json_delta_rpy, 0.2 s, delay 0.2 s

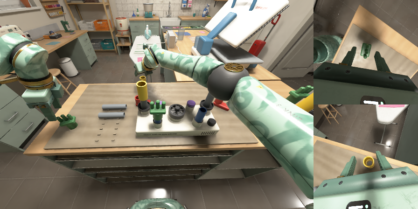R 736 71 110, 61 37 -70, 50 -87 -1, 59. L 432 376 125, -8 25 -96, 95 31 0, 55. Base. Camera 164 -2 430, 69 -2 -72, -3 -100 0

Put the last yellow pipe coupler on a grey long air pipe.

{"left": {"rotation": {"roll": -0.2, "pitch": 0.1, "yaw": 0.0}}}
